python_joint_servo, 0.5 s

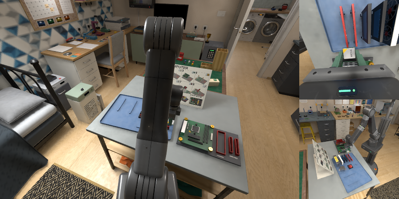R joints 12 41 101 0 38 99, 465 -152 91, 0 0 -100, 93 -36 0, 39. Torso joints 474. Base. Camera -84 -3 744, 76 -2 -65, -3 -100 0
arm.servo_j([0.211, 0.718, 1.764, 0.008, 0.658, 1.727])
arm.gripper.move(0.039)
torso.move(0.474)
base.move(0.000, 0.000, 0.000)

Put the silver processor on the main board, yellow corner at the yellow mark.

arm.servo_j([0.498, 0.781, 1.619, -0.006, 0.738, 1.491])
arm.gripper.move(0.029)
